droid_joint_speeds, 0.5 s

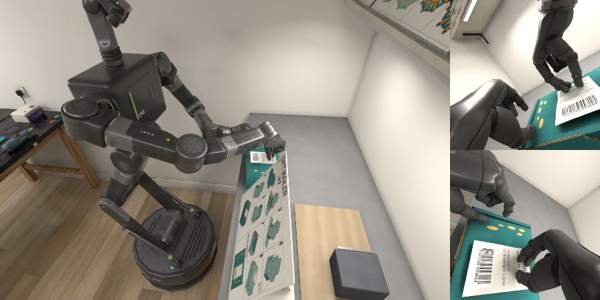R joints 70 -3 -82 46 90 -50 -36, 538 138 906, 1 1 -100, 24 97 1, 12, tips 14 33 125, 23 60 126, 6 61 125, -10 40 66, -22 39 60. L joints 13 30 -50 116 -47 -84 80, 454 211 916, 58 29 -76, -68 -34 -65, 16, tips 15 -25 124, 15 -68 125, 7 -43 74, -10 -40 66, -21 -39 60. Torso joints 371. Base. Camera 589 -672 1606, -24 73 -64, 96 27 -4

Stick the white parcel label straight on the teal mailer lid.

[0.02, 0.13, -0.07, 0.21, -0.17, 0.11, 0.42, 0.84, -0.002, 0.000, -0.001, 0.000, 0.000, 0.000, 0.000, 0.000, 0.000, 0.000, 0.000, 0.000, 0.000, 0.000, 0.000, -0.01, 0.00, 0.00, -0.02, -0.01, 0.01, 0.02, 0.84, 0.002, 0.000, 0.001, 0.000, 0.000, 0.000, 0.000, 0.000, 0.000, 0.000, 0.000, 0.000, 0.000, 0.000, 0.000, 0.000, 0.000, 0.000, 0.000]
